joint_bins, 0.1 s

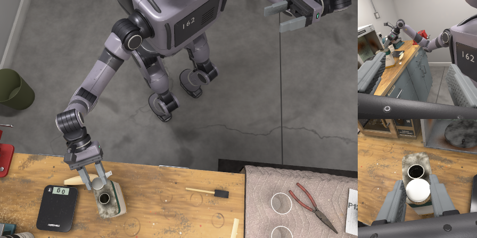R joints 11 60 46 104 -127 93 2, 403 -636 213, 76 -28 -58, -35 -94 0, 38. L joints 71 26 -22 89 135 -86 120, 388 96 369, -38 -92 -7, -83 38 -42, 94. Torso joints 343. Camera 624 -486 1096, -23 19 -95, 64 77 0

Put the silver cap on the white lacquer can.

132 133 118 119 129 120 129 55 128 128 128 128 128 128 128 255 128
